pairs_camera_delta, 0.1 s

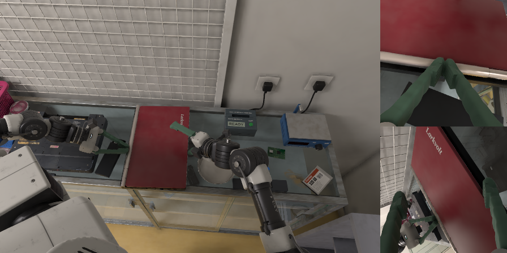R -26 47 932, -56 -15 82, 47 75 46, 124. L -260 89 962, 83 32 46, -3 85 -53, 0. Camera 1850, -1 -53 -85

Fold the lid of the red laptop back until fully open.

R: position x=-15 y=-12 z=-17 rotation rx=-0.3 ry=-2.3 rz=+1.8 | L: position x=+9 y=+6 z=+9 rotation rx=-0.1 ry=-0.3 rz=+0.2
